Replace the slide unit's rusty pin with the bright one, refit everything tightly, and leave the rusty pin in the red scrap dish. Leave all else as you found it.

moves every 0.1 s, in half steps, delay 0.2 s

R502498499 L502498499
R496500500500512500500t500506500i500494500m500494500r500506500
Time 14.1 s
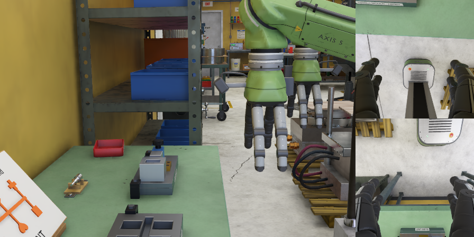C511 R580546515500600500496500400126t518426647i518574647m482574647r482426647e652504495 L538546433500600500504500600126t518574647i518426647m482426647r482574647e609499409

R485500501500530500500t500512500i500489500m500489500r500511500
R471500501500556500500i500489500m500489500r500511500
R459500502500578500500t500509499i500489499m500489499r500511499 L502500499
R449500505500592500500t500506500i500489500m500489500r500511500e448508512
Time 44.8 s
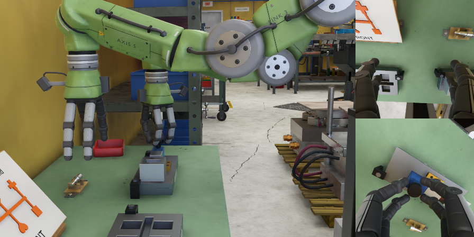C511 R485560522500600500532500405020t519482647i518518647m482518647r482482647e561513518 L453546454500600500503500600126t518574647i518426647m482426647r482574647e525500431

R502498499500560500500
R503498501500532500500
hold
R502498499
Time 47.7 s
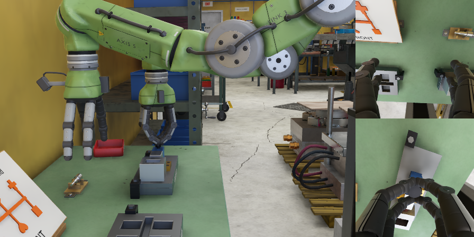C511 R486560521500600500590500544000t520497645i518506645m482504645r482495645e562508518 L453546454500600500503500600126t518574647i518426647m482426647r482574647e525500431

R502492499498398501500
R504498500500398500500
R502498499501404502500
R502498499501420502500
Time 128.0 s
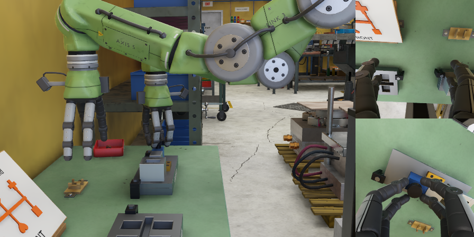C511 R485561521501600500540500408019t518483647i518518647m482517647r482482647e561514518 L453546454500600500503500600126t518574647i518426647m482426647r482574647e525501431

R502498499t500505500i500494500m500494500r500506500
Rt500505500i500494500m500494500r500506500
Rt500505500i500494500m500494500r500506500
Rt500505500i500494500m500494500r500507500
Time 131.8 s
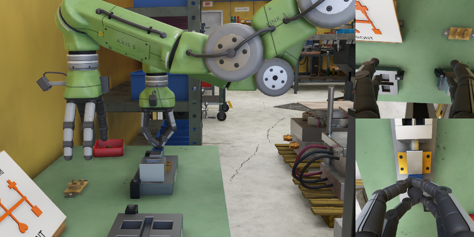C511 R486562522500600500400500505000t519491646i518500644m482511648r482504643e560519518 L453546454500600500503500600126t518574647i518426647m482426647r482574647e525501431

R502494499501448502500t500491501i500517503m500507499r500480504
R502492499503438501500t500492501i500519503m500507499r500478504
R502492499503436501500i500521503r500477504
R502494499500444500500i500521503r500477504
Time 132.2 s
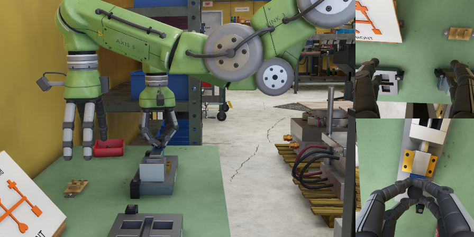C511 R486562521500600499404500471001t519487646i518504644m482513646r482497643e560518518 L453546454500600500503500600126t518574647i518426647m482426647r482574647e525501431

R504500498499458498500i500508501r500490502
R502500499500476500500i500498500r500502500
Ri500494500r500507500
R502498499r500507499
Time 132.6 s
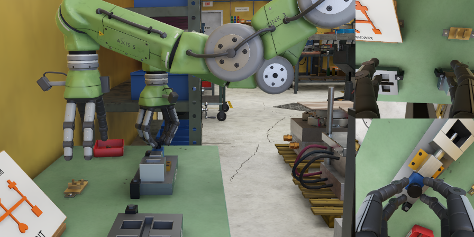C511 R486561521500600500421500438025t519483647i518524647m482517647r482475647e560518518 L453546454500600500503500600126t518574647i518426647m482426647r482574647e525501431

hold
Rt500503500i500497500m500497500r500503500
Rt500505500i500495500m500495500r500505500
Ri500495500r500505500
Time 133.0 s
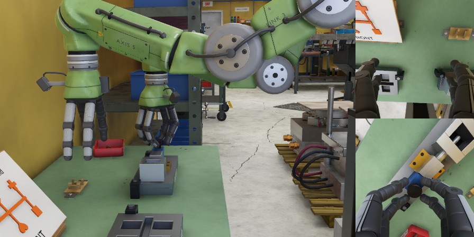C511 R485561521500600500422500437019t519483647i518518647m482517647r482482647e560518518 L453546454500600500503500600126t518574647i518426647m482426647r482574647e525501431

Rt500505500i500495500m500495500r500506500
Rt500505500i500495500m500495500r500505500
Rt500505500i500495500m500495500r500505500
Rt500505500i500494500m500495500r500506500
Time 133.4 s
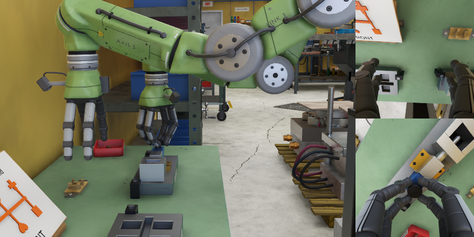C511 R486561522500600500422500437007t519489647i518512647m482512647r482488647e560518518 L453546454500600500503500600126t518574647i518426647m482426647r482574647e525501431

Rt500499500i500494500m500499500r500506500
R502500499500502500500t500502499i500498499m500497499r500502499
R502500499500516500500t500514492i500481489m500479489r500520489
R502500499500534500500t500527484i500465476m500463476r500535476
R502500499500552500500t500533477i500456464m500455463r500544463
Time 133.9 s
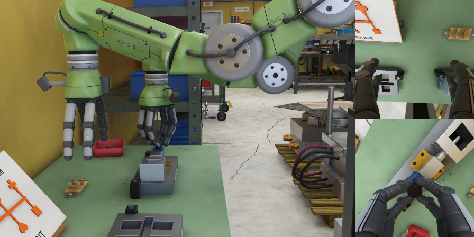C511 R486561521500600500421500439002t519491647i518509647m482510647r482491648e560518518 L453546454500600500503500600126t518574647i518426647m482426647r482574647e525501431

R502498499500568500500t499530479i500458466m500458466r500542466
R504498498500576500500i500460467r500540467
R502500499500574500500
R502498499500562500500
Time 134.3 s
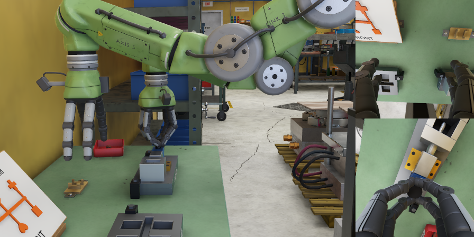C511 R486562522500600500403500476000t519495645i518503644m482507645r482498644e560519518 L453546454500600500503500600126t518574647i518426647m482426647r482574647e525501431

R504498498500546500500r500536469
R502498499500526500500
Rm500454463
Ri500463469r500533471
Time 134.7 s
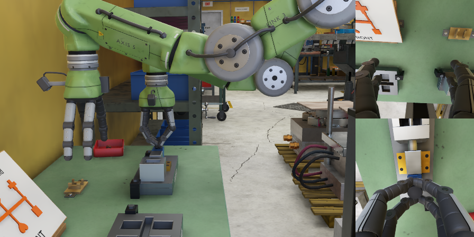C511 R486562522500600499401500515000t519493645i518502644m482509647r482502643e560519518 L453546454500600500503500600126t518574647i518426647m482426647r482574647e525501431

hold
Rt499531479i500464470m500455464r500532472
R502496499503494501500t499519488i500478483m500468478r500519485
R502496499503482501500t500492499i500509500m500500496r500487501
R502496499500470500500t500474501i500534503m500525499r500463504
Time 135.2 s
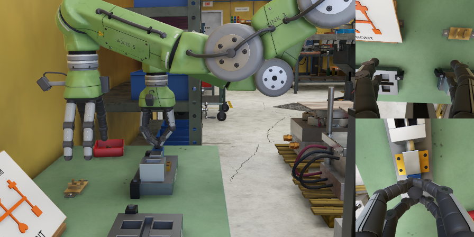C511 R486562522500600500401500514000t519493646i518501644m482510647r482502643e560519518 L453546454500600500503500600126t518574647i518426647m482426647r482574647e525501431

R502494499500462500500t500472502i500539503m500528500r500458504
R504490498501456502500t500477502i500545504r500453504
R505496497500452500500i500523500r500476500
R502498499500458500500i500505500r500495500
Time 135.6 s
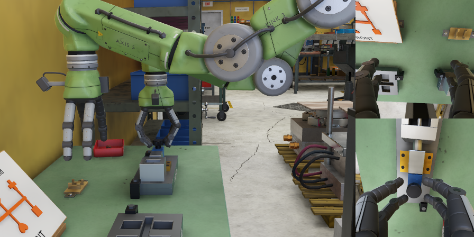C511 R486561522500600500401500487053t519466647i518535647m482533647r482465647e560519518 L453546454500600500503500600126t518574647i518426647m482426647r482574647e525501431

R500496500500468500500i500496500r500504500
R500482500500480500500r500506500
R502464499500488500500r500504500
R502448499500490500500
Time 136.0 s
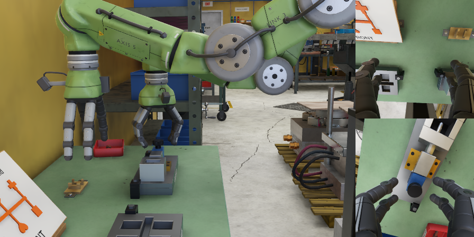C511 R485559521500600500407500462061t519462647i518540646m482538646r482460646e559518518 L453546454500600500503500600126t518574647i518426647m482426647r482574647e525501431

R504436498500488500500
R504432498500488500500
R502434499500488500500
R502448499500490500500
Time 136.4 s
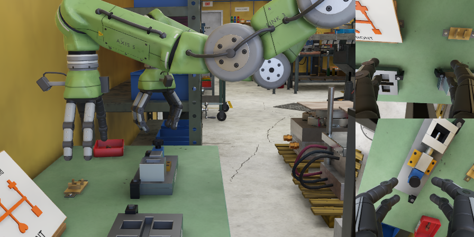C511 R486547521500600500411500455061t519462647i518539646m482538646r482462646e558512518 L453546454500600500503500600126t518574647i518426647m482426647r482574647e525501431

R500462500500492500500
R500478500
hold
hold
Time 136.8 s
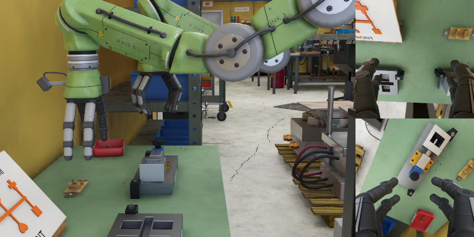C511 R486539521500600500414500449061t519462647i518539646m482538646r482462646e557504518 L453546454500600500503500600126t518574647i518426647m482426647r482574647e525501431

hold
hold
hold
hold
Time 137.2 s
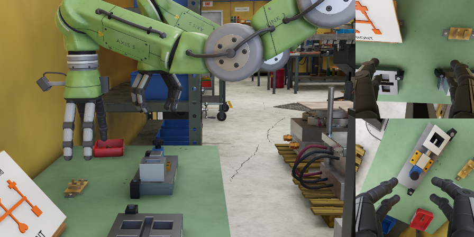C511 R485538522500600500414500449061t519462647i518539646m482538646r482462646e557504518 L453546454500600500503500600126t518574647i518426647m482426647r482574647e525501431

hold
hold
hold
hold
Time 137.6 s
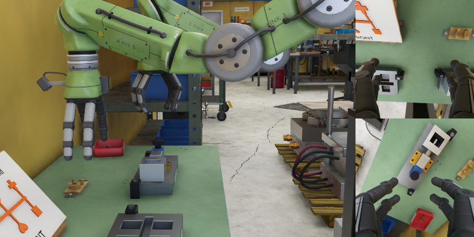C511 R486538522500600500414500450061t519462647i518539646m482538646r482462646e557504518 L453546454500600500503500600126t518574647i518426647m482426647r482574647e525501431

done
